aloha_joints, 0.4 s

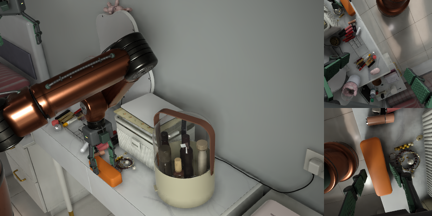R joints 93 80 -124 108 -87 46 -5, 431 -364 52, -1 0 -100, 71 -71 0, 66. L joints 123 23 -85 55 120 -98 59, 643 -63 469, 0 0 -100, 0 100 0, 138. Torso joints 398. Camera -623 -692 929, 86 7 -51, 5 -100 -6
[2.142, 0.393, -1.479, 0.963, 2.101, -1.709, 1.029, 1.00, 1.627, 1.394, -2.165, 1.891, -1.511, 0.801, -0.079, 0.47, 0.398]

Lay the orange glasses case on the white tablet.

[2.137, 0.392, -1.480, 0.965, 2.100, -1.706, 1.029, 1.00, 1.581, 1.355, -2.169, 1.861, -1.535, 0.753, -0.060, 0.47, 0.401]
